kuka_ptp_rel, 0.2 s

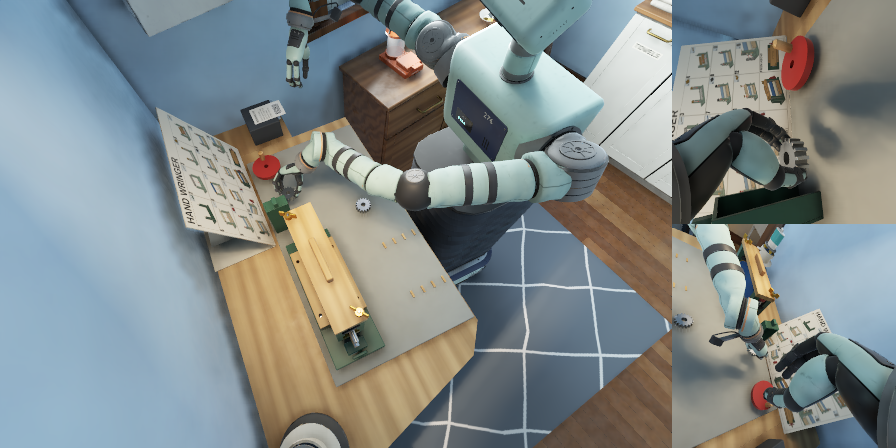R joints 56 94 -17 112 135 -90 26, 452 -307 315, 0 0 -100, 76 65 0, 23, tips 13 22 104, 17 58 105, 3 57 105. L joints 97 1 -85 53 64 -69 54, 594 -163 68, 35 33 -88, -70 71 -1, 34, tips 13 -17 105, 18 -63 105, 3 -63 106. Torso joints 216. Base. Camera 642 394 875, -14 -43 -89, -91 42 -6

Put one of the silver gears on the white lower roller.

R: PTP_REL {A1 0.23, A2 -0.10, A3 -0.12, A4 0.08, A5 -0.07, A6 -0.11, A7 0.22}
R: GRIP(23.4)
L: PTP_REL {A1 -1.07, A2 5.78, A3 0.21, A4 11.60, A5 -0.37, A6 -4.81, A7 8.25}
L: GRIP(18.8)
